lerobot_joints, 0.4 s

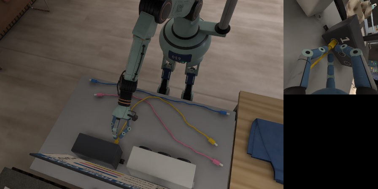R joints 18 45 97 -37 -26 86, 684 -174 916, 81 -2 -59, 27 -88 40, 19, tips 0 -16 147, 19 10 146, -13 7 147. Torso joints 287. Base. Camera 966 104 1864, -48 -21 -85, -30 95 -7
{"j1.pos": 18.5, "j2.pos": 44.6, "j3.pos": 96.8, "j4.pos": -36.8, "j5.pos": -25.9, "j6.pos": 85.9, "grip.pos": 13, "thumb_x.pos": 0.0, "thumb_y.pos": -16.1, "thumb_z.pos": 146.6, "index_x.pos": 18.7, "index_y.pos": 10.4, "index_z.pos": 146.2, "middle_x.pos": -13.5, "middle_y.pos": 7.2, "middle_z.pos": 146.8, "t1.pos": 287.5, "forward.pos": 0.0, "left.pos": 0.0, "turn_left.pos": 0.0}

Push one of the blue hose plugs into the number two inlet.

{"j1.pos": 18.6, "j2.pos": 36.3, "j3.pos": 108.4, "j4.pos": -10.1, "j5.pos": -26.5, "j6.pos": 68.5, "grip.pos": 14, "thumb_x.pos": 0.0, "thumb_y.pos": -15.3, "thumb_z.pos": 147.0, "index_x.pos": 18.8, "index_y.pos": 9.7, "index_z.pos": 146.1, "middle_x.pos": -13.7, "middle_y.pos": 7.1, "middle_z.pos": 147.0, "t1.pos": 287.5, "forward.pos": 0.0, "left.pos": 0.0, "turn_left.pos": 0.0}
